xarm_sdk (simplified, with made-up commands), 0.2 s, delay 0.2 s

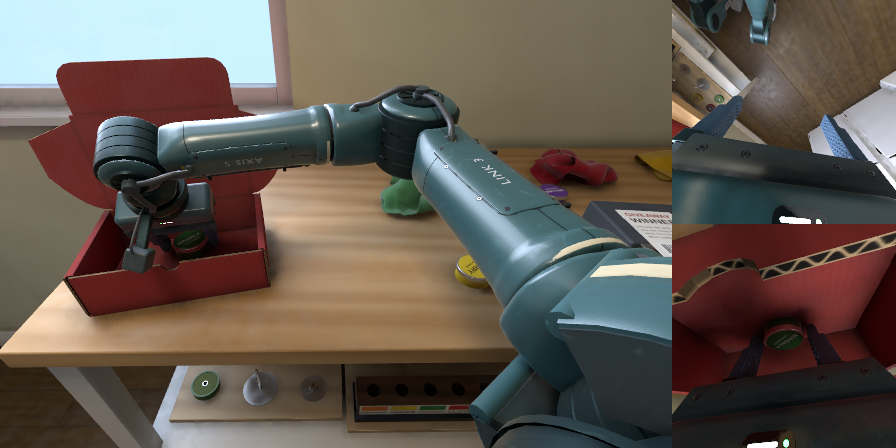R 566 -117 24, 43 -19 -89, 41 91 0, 61. L 281 308 192, 0 0 -100, 0 100 0, 110. Base. Head -37 36. Camera 99 -53 349, 65 -49 -58, -60 -80 0
right.set_servo_cartesian([565.8, -116.7, 23.9, 179.8, 27.7, 156.0])
right.set_gripper_position(468)
left.set_servo_cartesian([280.9, 307.6, 192.1, -180.0, 0.0, -180.0])
left.set_gripper_position(850)
base.move(0.0, 0.0, 0.0)
head.move(-37.1, 35.6)

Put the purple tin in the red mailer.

right.set_servo_cartesian([554.6, -117.2, 91.0, 179.8, 27.8, 155.8])
